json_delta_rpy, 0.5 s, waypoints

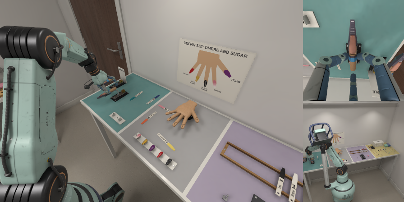R 405 389 936, 26 -4 -96, 48 87 9, 51, tips 0 -21 147, 15 8 147, -53 30 146. Base. Camera 116 -322 1449, 51 55 -66, 70 -71 -6

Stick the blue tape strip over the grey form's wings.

{"arm": {"position": {"x": 0.1, "y": 0.0, "z": -0.7}, "grip": 0.41, "thumb": {"thumb_x": 0.0, "thumb_y": -6.4, "thumb_z": -0.2}, "index": {"index_x": 4.0, "index_y": 2.8, "index_z": 0.0}, "middle": {"middle_x": 0.5, "middle_y": -0.3, "middle_z": 0.1}}}
